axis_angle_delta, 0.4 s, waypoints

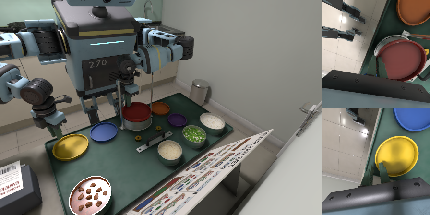R 352 -336 53, 0 1 -100, 85 52 1, 18. L 344 -6 86, 0 0 -100, 98 19 0, 4. Base. Camera 953 -313 572, -60 53 -59, 61 79 9

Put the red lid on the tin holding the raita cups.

right position: 0.0 0.0 0.0
left position: 0.0 0.0 -0.5; rotation: -0.02 -0.99 -0.16 0.1; gripper: 1.6
base: 0.0 0.0 0.0
